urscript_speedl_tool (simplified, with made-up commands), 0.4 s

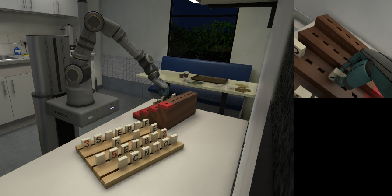R 103 325 977, 9 98 16, 75 4 -66, 3, tips 13 28 104, 13 50 105, 5 37 57. Base. Camera 1274, 1 32 95, 100 -4 0

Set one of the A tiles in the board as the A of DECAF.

speedl(in_tool([-0.001, 0.000, 0.015, 0.00, 0.00, 0.00]), a=5)
rq_move(255)
set_thumb([0.000, 0.009, -0.002])
set_index([0.001, -0.010, -0.003])
set_middle([0.001, 0.000, -0.005])
set_base([0.000, 0.000, 0.000])
